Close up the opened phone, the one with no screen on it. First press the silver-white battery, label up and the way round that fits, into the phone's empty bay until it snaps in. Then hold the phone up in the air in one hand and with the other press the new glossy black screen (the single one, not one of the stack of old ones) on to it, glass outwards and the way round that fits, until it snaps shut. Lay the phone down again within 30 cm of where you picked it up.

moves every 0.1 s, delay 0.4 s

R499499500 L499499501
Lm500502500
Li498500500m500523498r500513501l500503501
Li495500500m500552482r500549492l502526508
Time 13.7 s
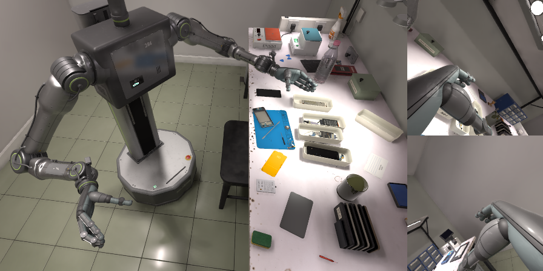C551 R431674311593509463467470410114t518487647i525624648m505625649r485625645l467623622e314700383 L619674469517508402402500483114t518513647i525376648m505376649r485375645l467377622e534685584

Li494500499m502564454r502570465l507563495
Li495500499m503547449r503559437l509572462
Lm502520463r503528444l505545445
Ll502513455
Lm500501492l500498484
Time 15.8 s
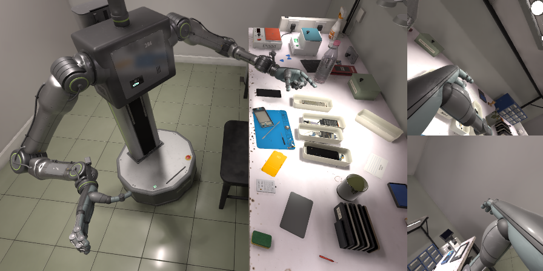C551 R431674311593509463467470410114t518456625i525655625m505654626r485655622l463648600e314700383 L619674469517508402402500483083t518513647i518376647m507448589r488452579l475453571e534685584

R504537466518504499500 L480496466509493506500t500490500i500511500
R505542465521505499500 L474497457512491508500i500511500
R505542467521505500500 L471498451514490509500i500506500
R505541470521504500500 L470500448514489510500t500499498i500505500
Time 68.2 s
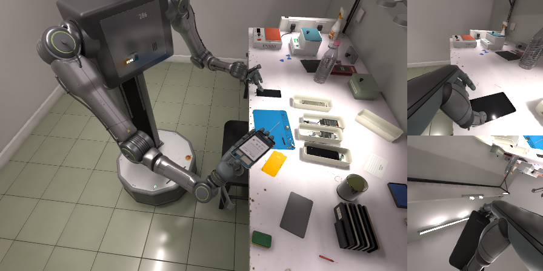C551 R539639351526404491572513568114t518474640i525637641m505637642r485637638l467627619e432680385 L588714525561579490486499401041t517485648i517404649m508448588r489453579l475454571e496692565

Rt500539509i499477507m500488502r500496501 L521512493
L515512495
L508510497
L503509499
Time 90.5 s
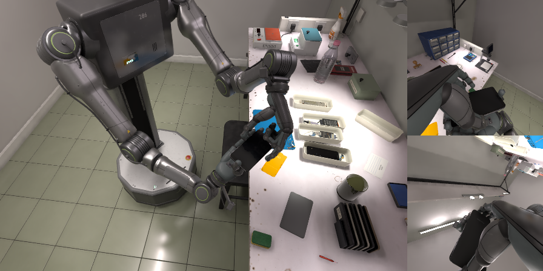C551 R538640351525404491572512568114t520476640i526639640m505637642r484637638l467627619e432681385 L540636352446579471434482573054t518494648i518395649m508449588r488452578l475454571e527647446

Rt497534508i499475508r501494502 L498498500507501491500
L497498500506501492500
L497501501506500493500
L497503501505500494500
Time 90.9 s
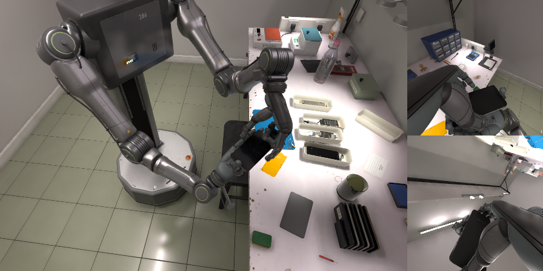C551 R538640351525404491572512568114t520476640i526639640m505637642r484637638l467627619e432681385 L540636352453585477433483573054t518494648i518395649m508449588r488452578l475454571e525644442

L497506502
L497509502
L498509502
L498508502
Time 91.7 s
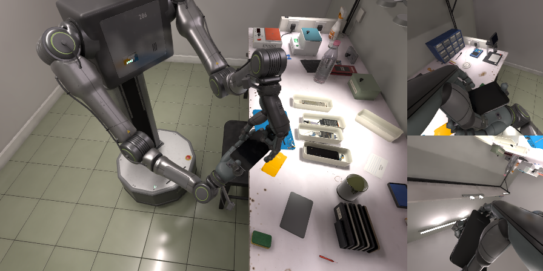C551 R538640351525404491572512568114t518476640i526639640m505637642r484637638l467627619e432681385 L539639352462591485432483572054t518494648i518395649m508449588r488452578l475454571e520644439

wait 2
L500499502
hold
Rt500535509
hold
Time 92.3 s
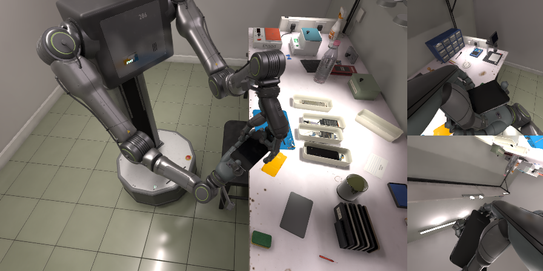C551 R538640351525404491572512568114t519475640i526639640m505637642r484637638l467627619e432681385 L539640352462591485432483572054t518494648i518395649m508449588r488452578l475454571e520644439

hold
L500499502499500499500t500498500i500502500
Lt500497500i500505500
Lt500500499i500502500
Lt500498500i500504500
Lt500496500i500506500
Lt500494500
Li500505500
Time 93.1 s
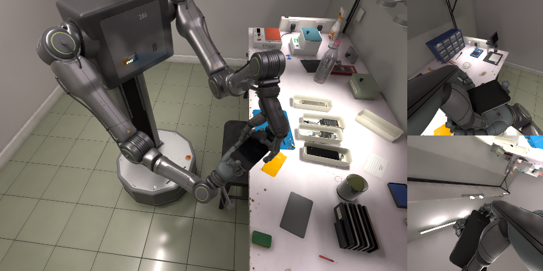C551 R538640351525404491572512568114t519475640i526639640m505637642r484637638l467627619e432681385 L539641353462591484432484572051t518492648i518398649m508449588r488452578l475454571e520645440

hold
Lt500490500i501512500m500500497r500499498l500499498
Lt501482499i502519498m500500496r500500496l501500497
Rt500536508i498476507 Lt501481499i502520498l501500497
Lt501479498i502521497m500500496r500500497l501499497
Lm500500496r500500497l501499497
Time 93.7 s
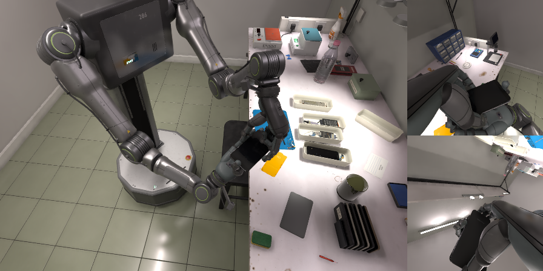C551 R538640351525404491572512568114t519475640i526639640m505637642r484637638l467627619e432681385 L539641352462591484432484572046t518489648i518402649m508449587r488452578l475454570e520645440

L499498501m500500496r500500497l500500497
Lm500500496r500500497l500500497
L499497501m500500496r499499497l500500497
L499495501r499499497
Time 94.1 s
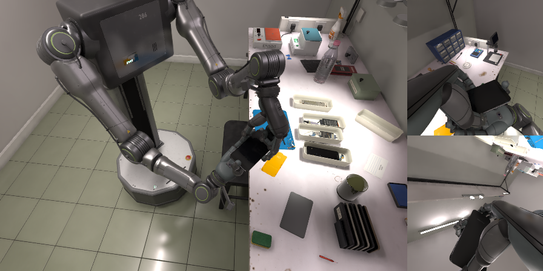C551 R538640351525404491572512568114t519476640i525639640m505637642r484637638l467627619e432681385 L539641353462591484432484572044t518488648i518403649m508448582r489452573l475453566e520645440

L500494501m500499497r499499497l500499498
hold
hold
Lm500499499r500498499l500499499
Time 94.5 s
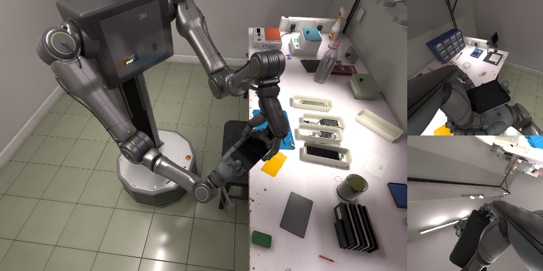C551 R538639351525404491572512568114t519476640i525639640m505637642r484637638l467627619e432681385 L539640352462591484432484572044t518488648i518403649m508448577r488452569l475453562e520645440

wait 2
L499499501
Rt501529509i499482507m501489503r501496502 L499501501
Rt499509503i500494502m500496501r500499501 L498502502
Rt499500500i500500499m500501500r500501500
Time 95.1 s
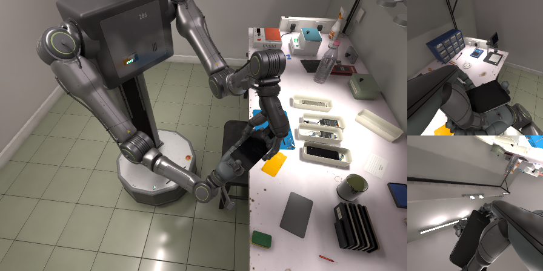C551 R538639351525404491572512568114t519476640i525638640m505637642r484637638l467627619e432681385 L539640352462591484432484572045t518488648i518403649m508447574r488450567l474451561e520644440

Ri500500499m500501499r500501499l500501499 L499500502
Rt497499499i499500500m500500499l500502499
Rt499498499m500500499r500500499
Rt505496497i500502498m500502497r500502497l500503498
Rt500492496i500505495m500505495r501504496l500508494
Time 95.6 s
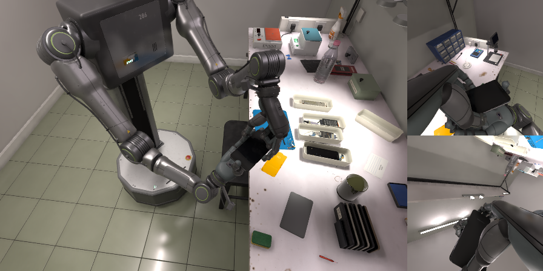C551 R538639351525404491572512568114t519475640i525641638m505640641r484639637l467627619e432681385 L539641352462591484432484572045t517488648i518403649m508447574r488450567l474451561e520645440

Rt496489490i500508491m500508491r501510491l500510492
Rt495490488i500509491m500510491r501509492l498514487
Ri500506494r501509492l498509491
Rr500504496
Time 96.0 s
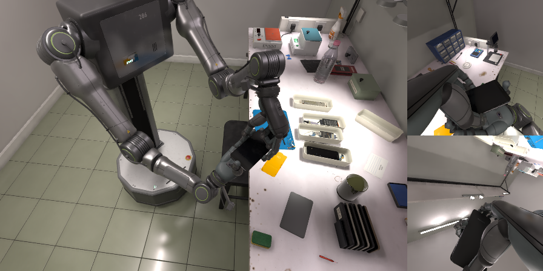C551 R538639351525404491572512568114t521470637i525643636m505642638r484641634l467632616e432681385 L539641352462591484432484572045t517488648i518403649m508447574r488450567l474451561e520645440

Rt503498496l499504496
Rt504496495i500499500
Lt503480498r500499499l500499500
Rt505495494
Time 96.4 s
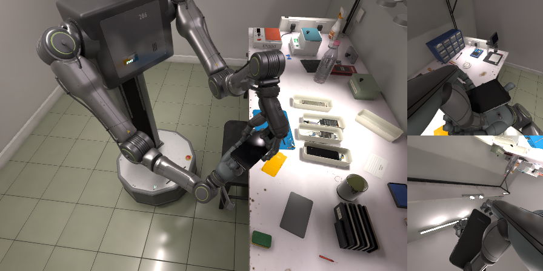C551 R538639351525404491572512568114t514462629i525652628m505652629r485652625l465645604e432681385 L539641352462591484432484572045t517488648i518403649m508447574r488450567l474451561e520645440

Rt505495494
Rt505494494
hold
hold
R500501502t501498498
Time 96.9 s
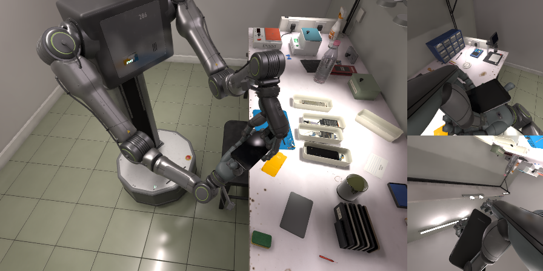C551 R538639351525404491572512568114t516462629i525651628m505652629r485652624l464646603e432681385 L539641352462591484432484572045t518488648i518403649m508447574r488449567l474450561e520645440

R500503502t500499500
R501504502t501500500
R501504502t500501500
Rt500501500 L499498501
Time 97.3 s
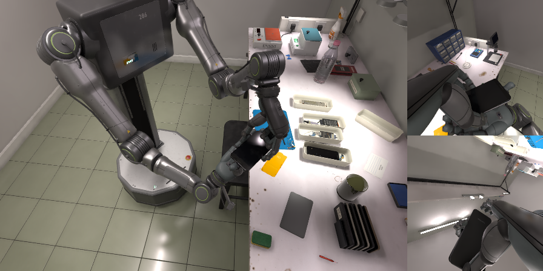C551 R538640351525404491572512568114t518459627i525651628m505652629r485652624l464646603e432681385 L539641352462591484432484572045t519488648i518403649m508447574r488449566l474450561e520645440

R500501502
hold
R499499502t500502502i500500501m500498502r500499501l501497503
Rt500504506i500497504m500494505r500496505l502494506
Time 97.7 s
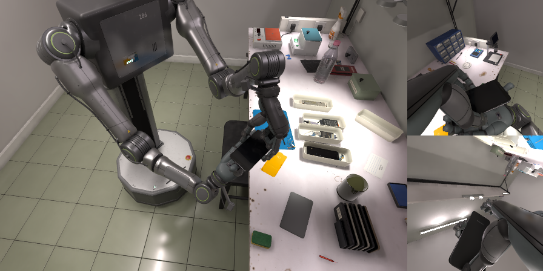C551 R539641351525404491572512568114t518460627i525651628m505652629r485652624l464646603e433680385 L539641352462591484432484572045t519488648i518403649m508447574r488449566l474450561e520645440

Rt500508509i500493507m500491508r500492508l502492508
Rt500509508i500490509m500490509r500490509l501493507
Rt501500499i500489509m500489509r500489509l500493506
Rt500496494i500489508m500489508r500489508l500492506
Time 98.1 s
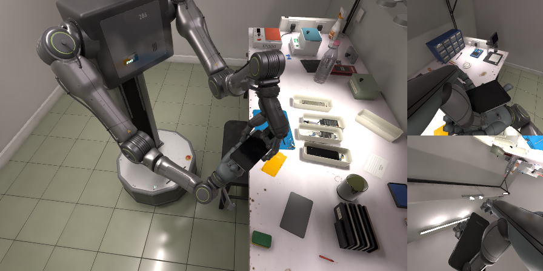C551 R539641351525404491572512568114t518460628i525651628m505651630r485651625l465643606e433680385 L539641352462591484432484572045t519488648i518403649m508447574r488449566l474450561e520645440

Ri500489508m500489507r500489507l500493505
Ri500489507m500494503r500492505
Rt500506505i500497501m500498500
Rt501519512i500493501m500496499r500497501 Lt499479498
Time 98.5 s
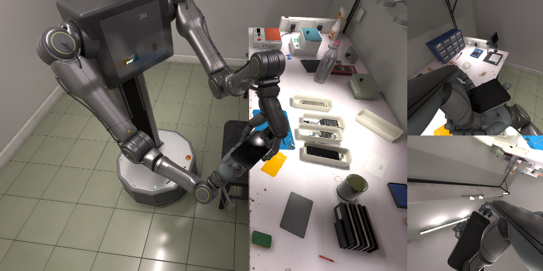C551 R539642351525404491572512568114t518465634i525640639m505638641r485640636l467633616e433680385 L539641352462591484432484572045t519488648i518403649m508447574r488449566l474450561e520645440

Rt501531516i500486502m500492500r500495501
Rt500530512i499483504m500490501r500493502
Rt499527509i499473508m500481505r501491502
Rt496532508i500471508m500479505r501490503l500496503
